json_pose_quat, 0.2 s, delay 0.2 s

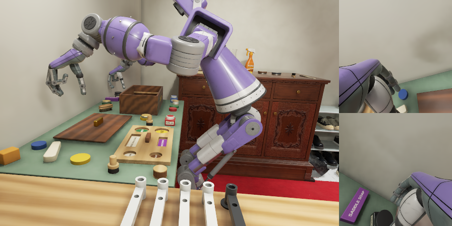R 588 -255 838, 0 0 -100, 100 -6 0, 60, tips 15 -8 124, 24 66 125, 6 66 125, -10 40 66. L 517 454 933, 0 0 -100, -93 -36 0, 53, tips 15 5 124, 21 -62 126, 4 -63 125, -10 -41 66. Base. Camera 123 1139 1072, 8 -96 -27, -100 -9 4
{"right": {"position": [0.588, -0.255, 0.838], "rotation": [0.000, -0.728, -0.685, 0.002], "gripper": 0.060, "thumb": [0.015, -0.008, 0.124], "index": [0.024, 0.066, 0.125], "middle": [0.006, 0.066, 0.125], "ring": [-0.010, 0.040, 0.066]}, "left": {"position": [0.517, 0.454, 0.933], "rotation": [0.000, -0.824, 0.567, -0.002], "gripper": 0.053, "thumb": [0.015, 0.005, 0.124], "index": [0.021, -0.062, 0.126], "middle": [0.004, -0.063, 0.125], "ring": [-0.010, -0.041, 0.066]}, "base": [0.000, 0.000, 0.000]}

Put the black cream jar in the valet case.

{"right": {"position": [0.588, -0.254, 0.806], "rotation": [0.000, -0.728, -0.685, 0.001], "thumb": [0.015, -0.009, 0.124], "middle": [0.006, 0.067, 0.125], "ring": [-0.010, 0.040, 0.067]}, "left": {"thumb": [0.015, 0.006, 0.124]}}
